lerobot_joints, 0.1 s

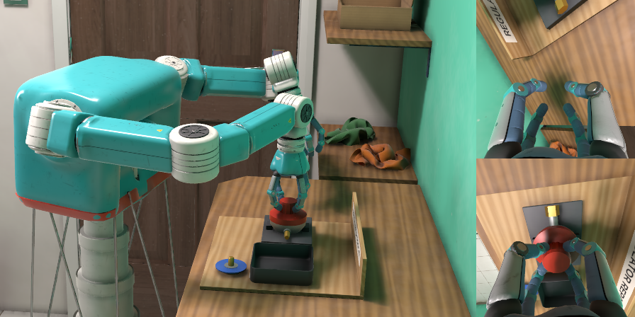R joints 89 23 -65 79 86 -97 108, 481 -19 921, 0 -1 -100, 81 -59 1, 34, tips 0 -22 122, 24 0 122, 0 26 123, -24 0 122. L joints 69 55 -42 121 -108 100 -75, 464 191 979, 39 -9 -92, -79 -55 -28, 41, tips 0 28 123, 27 0 123, 0 -27 123, -27 0 123. Torso joints 376. Base. Camera 918 -1576 1560, -32 89 -32, 94 34 2
{"right_j1.pos": 88.9, "right_j2.pos": 23.1, "right_j3.pos": -64.9, "right_j4.pos": 78.6, "right_j5.pos": 86.0, "right_j6.pos": -97.5, "right_j7.pos": 108.2, "right_grip.pos": 27, "right_thumb_x.pos": 0.0, "right_thumb_y.pos": -21.9, "right_thumb_z.pos": 121.8, "right_index_x.pos": 24.0, "right_index_y.pos": 0.0, "right_index_z.pos": 122.4, "right_middle_x.pos": 0.0, "right_middle_y.pos": 25.9, "right_middle_z.pos": 122.6, "right_ring_x.pos": -23.8, "right_ring_y.pos": 0.0, "right_ring_z.pos": 122.3, "left_j1.pos": 68.8, "left_j2.pos": 54.5, "left_j3.pos": -41.9, "left_j4.pos": 121.2, "left_j5.pos": -108.0, "left_j6.pos": 100.0, "left_j7.pos": -74.9, "left_grip.pos": 33, "left_thumb_x.pos": 0.0, "left_thumb_y.pos": 27.6, "left_thumb_z.pos": 123.2, "left_index_x.pos": 26.9, "left_index_y.pos": 0.0, "left_index_z.pos": 123.2, "left_middle_x.pos": 0.0, "left_middle_y.pos": -26.9, "left_middle_z.pos": 123.2, "left_ring_x.pos": -26.9, "left_ring_y.pos": 0.0, "left_ring_z.pos": 123.2, "t1.pos": 375.6, "forward.pos": 0.0, "left.pos": 0.0, "turn_left.pos": 0.0}

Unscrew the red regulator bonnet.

{"right_j1.pos": 89.3, "right_j2.pos": 23.3, "right_j3.pos": -65.5, "right_j4.pos": 78.6, "right_j5.pos": 86.4, "right_j6.pos": -96.9, "right_j7.pos": 81.3, "right_grip.pos": 16, "right_thumb_x.pos": 0.0, "right_thumb_y.pos": 3.6, "right_thumb_z.pos": 106.3, "right_index_x.pos": -15.1, "right_index_y.pos": 0.0, "right_index_z.pos": 94.0, "right_middle_x.pos": 0.0, "right_middle_y.pos": -15.0, "right_middle_z.pos": 94.6, "right_ring_x.pos": 15.4, "right_ring_y.pos": 0.0, "right_ring_z.pos": 94.7, "left_j1.pos": 69.0, "left_j2.pos": 54.6, "left_j3.pos": -41.8, "left_j4.pos": 121.1, "left_j5.pos": -107.8, "left_j6.pos": 100.1, "left_j7.pos": -74.9, "left_grip.pos": 33, "left_thumb_x.pos": 0.0, "left_thumb_y.pos": 28.0, "left_thumb_z.pos": 122.9, "left_index_x.pos": 27.2, "left_index_y.pos": 0.0, "left_index_z.pos": 123.3, "left_middle_x.pos": 0.0, "left_middle_y.pos": -27.2, "left_middle_z.pos": 123.3, "left_ring_x.pos": -27.2, "left_ring_y.pos": 0.0, "left_ring_z.pos": 123.3, "t1.pos": 374.3, "forward.pos": 0.0, "left.pos": 0.0, "turn_left.pos": 0.0}
